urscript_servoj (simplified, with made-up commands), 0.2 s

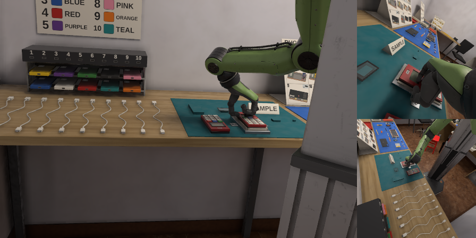R joints -8 29 89 -107 136, 275 -447 20, 3 -7 -100, -73 -69 2, 6, tips 17 32 106, 18 62 108, 7 44 74, -10 40 66. Torso joints 816. Base. Camera -171 565 355, 54 -78 -31, -80 -59 7
servoj([-0.1414, 0.5107, 1.5610, -1.8628, 2.3657])
rq_move(239)
set_thumb([0.017, 0.032, 0.106])
set_index([0.018, 0.062, 0.108])
set_middle([0.007, 0.044, 0.074])
set_ring([-0.010, 0.040, 0.066])
set_torso([0.816])
set_base([0.000, 0.000, 0.0000])

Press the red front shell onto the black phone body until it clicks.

servoj([-0.1549, 0.5189, 1.5979, -1.8886, 2.3747])
rq_move(194)
set_thumb([0.016, 0.020, 0.106])
set_index([0.016, 0.073, 0.107])
set_middle([0.007, 0.044, 0.073])
